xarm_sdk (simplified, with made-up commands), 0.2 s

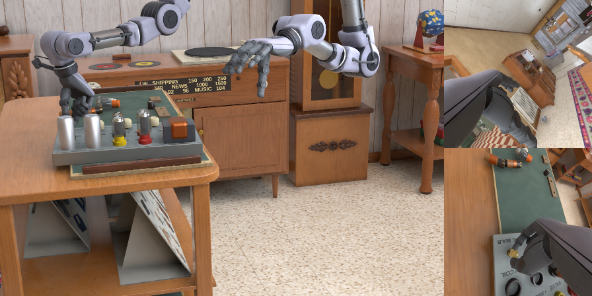R 597 -270 78, 36 21 -91, -89 -22 -41, 5, tips 14 33 123, 22 61 125, 5 45 63, -12 43 56, -28 40 51. L 454 281 250, 59 4 -80, -80 5 -59, 96, tips 15 12 123, 26 -105 124, 5 -106 125, -16 -106 122, -40 -102 103. Base. Camera 1507 1338 573, -64 -70 -31, -73 68 -2
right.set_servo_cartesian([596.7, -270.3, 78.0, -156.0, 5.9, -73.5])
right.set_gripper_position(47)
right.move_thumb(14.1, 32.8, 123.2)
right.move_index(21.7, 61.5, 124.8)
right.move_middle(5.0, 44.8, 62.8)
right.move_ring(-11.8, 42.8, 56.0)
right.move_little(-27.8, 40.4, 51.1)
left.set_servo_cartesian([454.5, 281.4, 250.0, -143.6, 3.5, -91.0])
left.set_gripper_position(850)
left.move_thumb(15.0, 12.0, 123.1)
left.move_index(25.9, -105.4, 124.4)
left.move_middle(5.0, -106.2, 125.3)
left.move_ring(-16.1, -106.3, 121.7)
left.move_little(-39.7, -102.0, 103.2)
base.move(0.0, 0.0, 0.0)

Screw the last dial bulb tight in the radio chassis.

right.set_servo_cartesian([597.6, -269.9, 78.9, -155.8, 6.0, -73.4])
right.set_gripper_position(0)
right.move_thumb(15.1, 34.8, 122.2)
right.move_index(21.7, 59.5, 123.8)
right.move_middle(5.0, 44.8, 62.7)
right.move_ring(-11.7, 42.8, 56.1)
right.move_little(-27.6, 40.5, 51.2)
left.set_servo_cartesian([454.7, 281.5, 250.2, -143.6, 3.5, -91.0])
left.move_thumb(15.0, 11.9, 123.1)
base.move(-0.1, -0.1, 0.0)
